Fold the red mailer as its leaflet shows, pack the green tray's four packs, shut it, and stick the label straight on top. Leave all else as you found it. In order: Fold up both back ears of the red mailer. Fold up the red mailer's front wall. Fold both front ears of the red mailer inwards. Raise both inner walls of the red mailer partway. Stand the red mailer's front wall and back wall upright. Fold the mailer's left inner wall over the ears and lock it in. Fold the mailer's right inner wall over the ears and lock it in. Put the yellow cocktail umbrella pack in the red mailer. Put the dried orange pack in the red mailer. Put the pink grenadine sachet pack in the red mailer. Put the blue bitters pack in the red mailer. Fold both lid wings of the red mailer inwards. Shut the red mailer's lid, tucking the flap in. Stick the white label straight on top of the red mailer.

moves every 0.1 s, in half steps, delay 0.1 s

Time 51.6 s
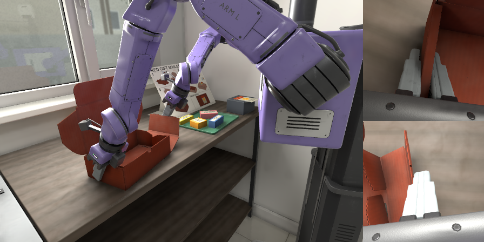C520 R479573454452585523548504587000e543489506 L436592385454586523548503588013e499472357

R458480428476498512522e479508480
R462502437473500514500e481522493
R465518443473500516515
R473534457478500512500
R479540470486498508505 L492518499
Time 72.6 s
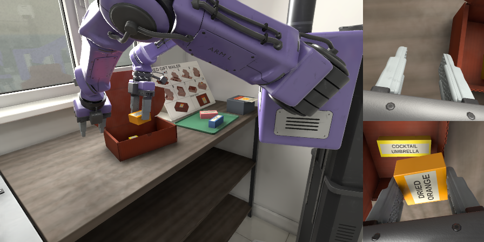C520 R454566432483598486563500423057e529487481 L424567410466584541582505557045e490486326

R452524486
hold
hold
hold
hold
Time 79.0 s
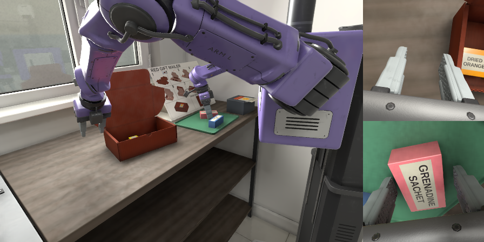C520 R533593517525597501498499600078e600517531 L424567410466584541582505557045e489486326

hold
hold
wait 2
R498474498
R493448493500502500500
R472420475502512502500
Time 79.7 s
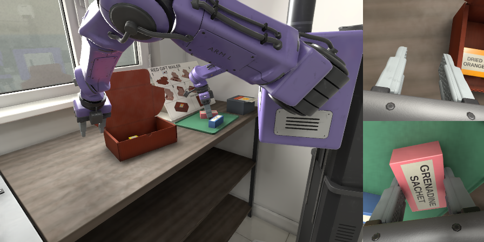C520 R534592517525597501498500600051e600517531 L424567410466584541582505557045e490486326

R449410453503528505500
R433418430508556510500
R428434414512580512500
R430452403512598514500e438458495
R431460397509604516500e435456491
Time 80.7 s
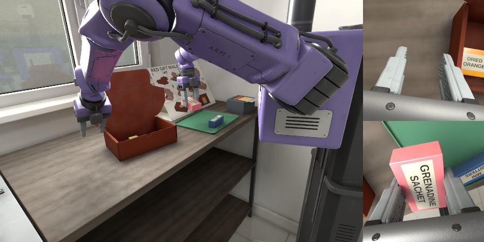C520 R506568481505600494591498541051e572496525 L424567410466584541582505557045e489486326

R416486400492606511500e417452449
R409488405488606510500e420458444
R404490408486606510500e420458435
R397490417482606509500e423464430
R391492426481602507500e427470428
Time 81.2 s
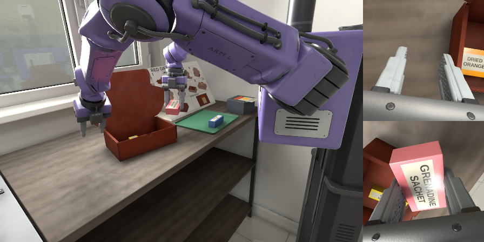C520 R486565460491599489592504462051e554486512 L424567410466584541582505557045e489486326

R389504452481588507500e432488435
R394520480485570505500e440508449
R422534515489542504500
R455538537495520503500
R481526537
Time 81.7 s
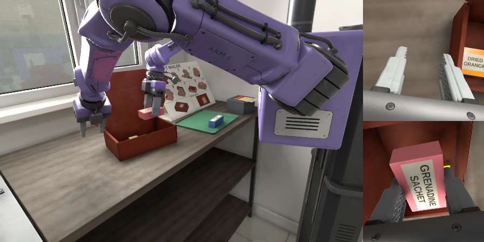C520 R466567452481597486560500420051e543486503 L424567410466584541582505557045e489486326

hold
R499502506
R500500500500500500500
hold
R500504502
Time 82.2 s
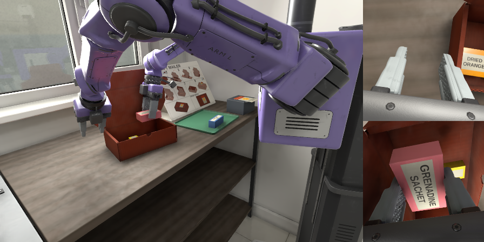C520 R463571457480597486558500418051e542488504 L424567410466584541582505557045e490486326

R502520502
R500540502
R500562500
R500574500
R500582500e476540496
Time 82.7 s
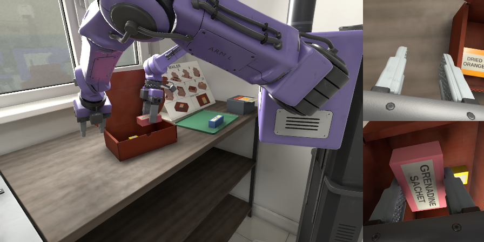C520 R463579457480597486558500418051e540492503 L424567410466584541582505557045e490486326

R500580500500500500500e476542496
R502564500
R502542500500500500510
R500520500500500500507
hold
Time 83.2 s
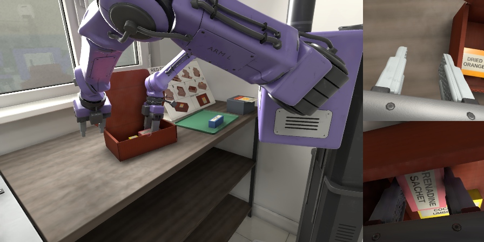C520 R463593457481597486558499418060e536498503 L424567410466584541582505557045e489486326

hold
hold
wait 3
R502498498
hold
hold
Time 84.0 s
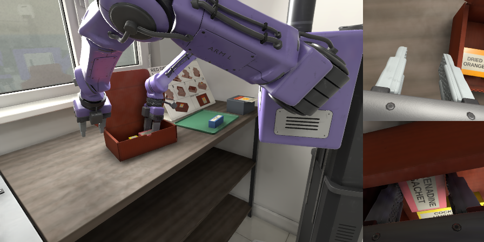C520 R463593457481597486558499418058e536498503 L424567410466584541582505557045e489486326

hold
R500474500
R500444500
R501402492e525456506
R507382481e530446503
R529384462502498498500e531438495
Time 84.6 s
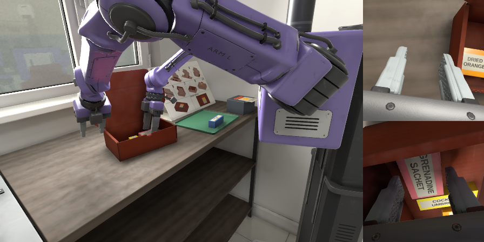C520 R464585457481597486558499418058e538494503 L424567410466584541582505557045e489486326

R555406455507496495500e532436489
R593448480516492489500e538440494
R620482523528486480505e546448506
R638508560535482474500e549458513
R641518579536480468503e546468514
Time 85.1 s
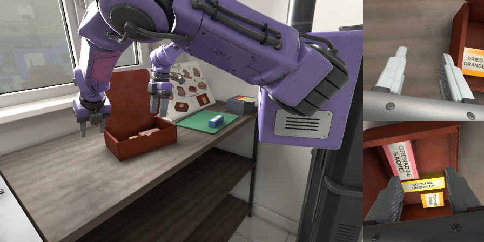C520 R480568453488599496562504422063e549479504 L424567410466584541582505557045e489486326

R640524583536482466500e542474513
R636524584536482466508e539478511
R636526584536482466500e535480508
R635526586535480463500e532484505
R635524586533482461500e526486504
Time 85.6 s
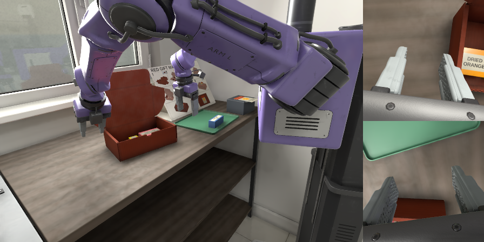C520 R507572469508598519573507432074e557475506 L424567410466584541582505557045e489486326

R632522582531482461500e520488501
R614516567526486468500e513488498
R591512546521490475500e507490495
R554504526
R527502511506498491500
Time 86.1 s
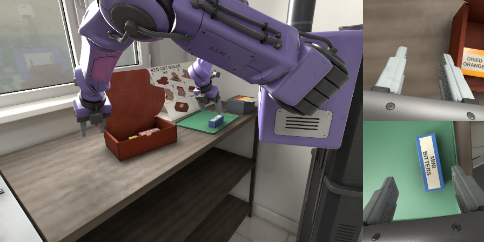C520 R535577486528586542582501443074e562472507 L425566410466584541582505557045e489486326

hold
hold
hold
R500520500502500500486
R500540502
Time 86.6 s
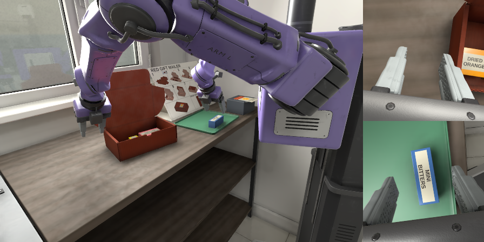C520 R537577486530585543582499443074e561472506 L424567410466584541582505557045e489486326

R500560502
R500564502500498502500e457540505
R500556502e464538506
R500540500e477530506
R500522500
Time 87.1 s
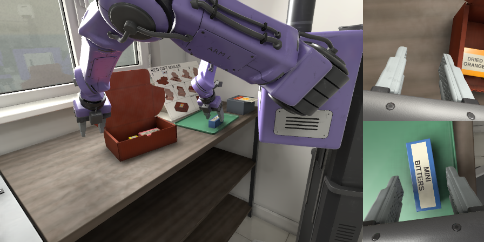C520 R537589487530585544583500444060e552479507 L424567410466584541582505557045e489486326

R500508498500500500500
hold
R500500500500500500470
hold
hold
